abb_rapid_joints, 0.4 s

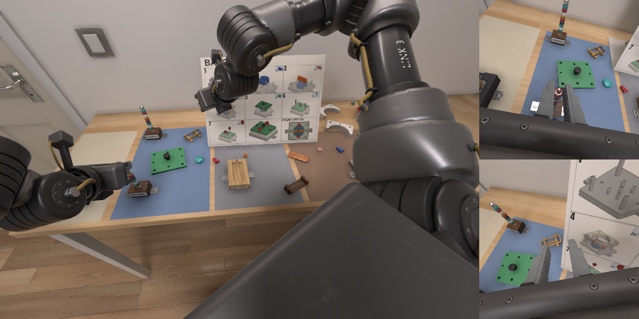R joints 124 40 -115 128 -69 -29 -5, 583 -260 177, 75 0 -66, 0 -100 0, 29. L joints 114 16 -112 130 -55 -44 -12, 532 26 129, 70 -40 -59, -50 -87 0, 14. Torso joints 656. Base. Head -35 48. Camera 114 -46 490, 54 -39 -75, -58 -82 0
T_ROB_R: MoveAbsJ [124.3,39.6,-115.0,128.1,-68.7,-29.1,-4.8], vmax, fine, tool0;
T_ROB_R: g_MoveTo 29.1;
T_ROB_L: MoveAbsJ [114.0,16.2,-111.5,130.0,-54.6,-44.4,-12.1], vmax, fine, tool0;
T_ROB_L: g_MoveTo 14.4;
Set_torso [656.1];
Set_base [0.0,0.0,0.0];
Set_head [-35.4,48.3];

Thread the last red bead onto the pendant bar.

T_ROB_L: MoveAbsJ [113.3,16.1,-111.8,129.9,-54.4,-45.2,-12.4], vmax, fine, tool0;
T_ROB_L: g_MoveTo 29.4;
